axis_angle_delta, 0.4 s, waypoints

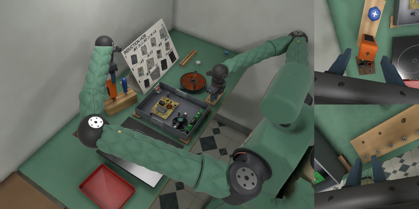R 481 -305 49, 0 0 -100, -16 -99 0, 21. L 898 99 253, 0 0 -100, -98 21 0, 64. Base. Camera 1 787 1289, 42 -51 -75, -76 -64 0

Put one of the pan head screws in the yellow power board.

right position: -0.1 0.1 -2.3
base: 0.0 0.0 0.0
